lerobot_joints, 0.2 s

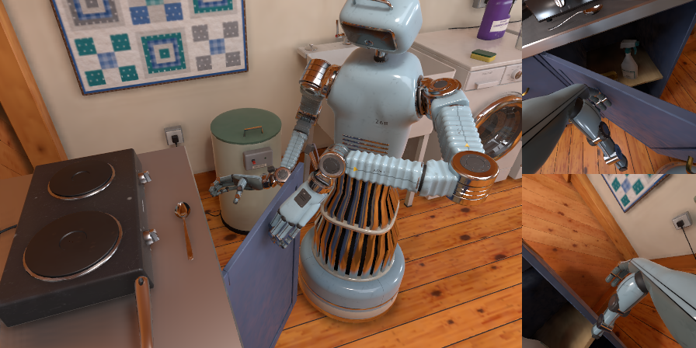R joints -30 19 -5 99 94 54 25, 275 -473 595, 96 -9 -26, -9 -100 0, 99, tips 16 31 129, 25 147 127, 6 147 127, -12 147 123, -27 150 106. L joints 88 40 -72 109 71 -67 66, 468 -101 783, -52 0 -85, -74 50 45, 108, tips 16 -23 126, 25 -155 127, 6 -155 127, -11 -156 122, -28 -156 103. Torso joints 243. Camera 1170 177 1512, -70 -38 -60, -46 89 -3
{"right_j1.pos": -30.4, "right_j2.pos": 18.9, "right_j3.pos": -4.8, "right_j4.pos": 99.4, "right_j5.pos": 93.5, "right_j6.pos": 53.8, "right_j7.pos": 24.7, "right_grip.pos": 92, "right_thumb_x.pos": 16.2, "right_thumb_y.pos": 30.9, "right_thumb_z.pos": 128.5, "right_index_x.pos": 24.9, "right_index_y.pos": 146.9, "right_index_z.pos": 127.4, "right_middle_x.pos": 6.2, "right_middle_y.pos": 146.8, "right_middle_z.pos": 126.9, "right_ring_x.pos": -11.7, "right_ring_y.pos": 147.4, "right_ring_z.pos": 122.6, "right_little_x.pos": -27.5, "right_little_y.pos": 150.0, "right_little_z.pos": 105.8, "left_j1.pos": 88.5, "left_j2.pos": 40.3, "left_j3.pos": -71.9, "left_j4.pos": 109.3, "left_j5.pos": 71.1, "left_j6.pos": -66.6, "left_j7.pos": 65.7, "left_grip.pos": 100, "left_thumb_x.pos": 16.1, "left_thumb_y.pos": -22.9, "left_thumb_z.pos": 126.4, "left_index_x.pos": 24.6, "left_index_y.pos": -155.0, "left_index_z.pos": 127.5, "left_middle_x.pos": 6.5, "left_middle_y.pos": -155.1, "left_middle_z.pos": 127.3, "left_ring_x.pos": -11.4, "left_ring_y.pos": -155.9, "left_ring_z.pos": 122.4, "left_little_x.pos": -28.0, "left_little_y.pos": -155.7, "left_little_z.pos": 103.1, "t1.pos": 242.9}

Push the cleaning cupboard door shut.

{"right_j1.pos": -30.5, "right_j2.pos": 18.9, "right_j3.pos": -4.8, "right_j4.pos": 99.5, "right_j5.pos": 93.5, "right_j6.pos": 53.8, "right_j7.pos": 24.8, "right_grip.pos": 92, "right_thumb_x.pos": 16.1, "right_thumb_y.pos": 30.6, "right_thumb_z.pos": 128.5, "right_index_x.pos": 24.4, "right_index_y.pos": 146.6, "right_index_z.pos": 126.5, "right_middle_x.pos": 6.1, "right_middle_y.pos": 146.8, "right_middle_z.pos": 126.9, "right_ring_x.pos": -11.6, "right_ring_y.pos": 146.8, "right_ring_z.pos": 122.9, "right_little_x.pos": -28.3, "right_little_y.pos": 149.5, "right_little_z.pos": 105.8, "left_j1.pos": 87.0, "left_j2.pos": 34.7, "left_j3.pos": -70.9, "left_j4.pos": 105.5, "left_j5.pos": 67.9, "left_j6.pos": -64.5, "left_j7.pos": 72.6, "left_grip.pos": 100, "left_thumb_x.pos": 16.1, "left_thumb_y.pos": -22.9, "left_thumb_z.pos": 126.4, "left_index_x.pos": 24.9, "left_index_y.pos": -155.2, "left_index_z.pos": 127.3, "left_middle_x.pos": 6.5, "left_middle_y.pos": -155.1, "left_middle_z.pos": 127.3, "left_ring_x.pos": -11.4, "left_ring_y.pos": -155.9, "left_ring_z.pos": 122.4, "left_little_x.pos": -28.0, "left_little_y.pos": -155.7, "left_little_z.pos": 103.1, "t1.pos": 242.5}
